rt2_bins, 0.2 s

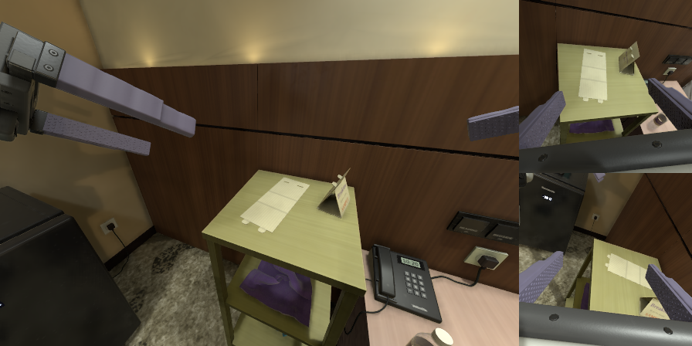R 354 -84 322, 15 87 -47, 96 -1 29, 128. L 313 292 307, 81 -27 -52, -6 -92 38, 128. Base. Camera 151 41 384, 79 40 -47, 45 -89 0

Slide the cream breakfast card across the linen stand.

0 131 131 118 130 121 133 0 139 130 124 123 129 121 0 128 128 128
